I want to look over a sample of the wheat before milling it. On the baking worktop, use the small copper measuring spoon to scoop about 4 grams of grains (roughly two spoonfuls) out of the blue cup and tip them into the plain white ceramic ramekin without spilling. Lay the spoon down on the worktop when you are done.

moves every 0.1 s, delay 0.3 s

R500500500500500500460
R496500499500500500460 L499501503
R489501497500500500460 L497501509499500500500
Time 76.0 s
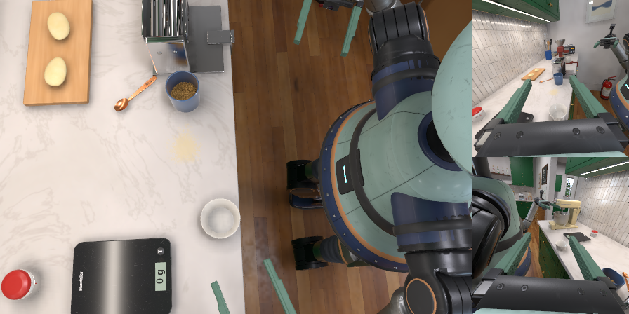C575 R542675349472508404404501529080e602726395 L505675249462507592592504538080e563731204

R477502495500501499460 L494503519498500499500
R464503493501503498460 L491505528497501498500
R457506492503506496460 L489508534496501498500
R454508492505510493460 L489510536496500498500
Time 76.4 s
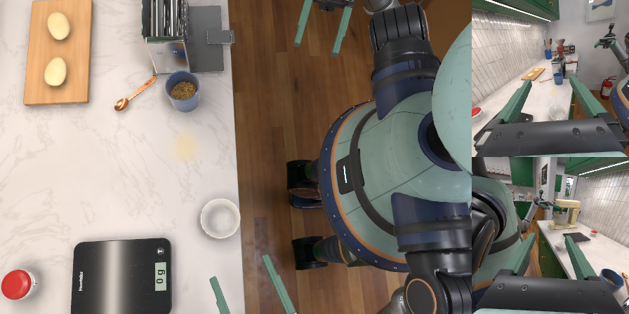C575 R537675348471508405404501529053e600725397 L504676253462509592592504538080e562731205

R453510493506513492465 L489511536496500498500e489502514
R451513493507514491500 L488513537496501498500e488503516
R451515493507515491500 L488515536497501499500
R451515493507515491500 L489517535497500499500
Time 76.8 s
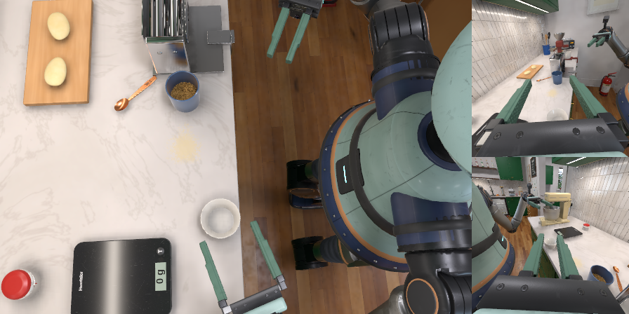C575 R515679343459519411410508543013e592718408 L498680270464516592593503537080e557731209

R452516493507514491500 L489517535497500498500
R452519494507514491500 L489518535497500498500
R456518495506514492500 L490518531497500499500
R464515497505512493500 L492515525497500499500e495502516
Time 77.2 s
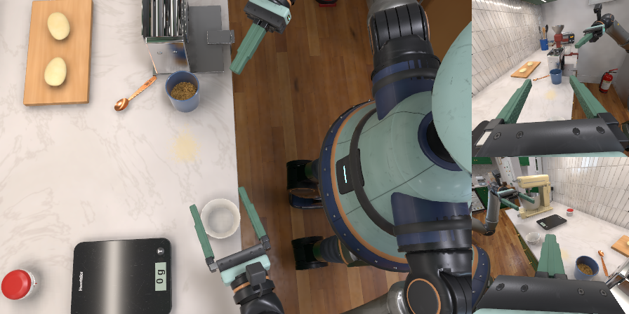C575 R496685340447533422421513559000e581700421 L494687284465521591593503536080e553732215

R469514499504511494500 L493513522497500499500
R466517500505511493500e466419492 L492515525498500499500
R462521498506512492500e455429480 L491518529498501498500
R461524495506513491500e450450474 L490521532497501498500
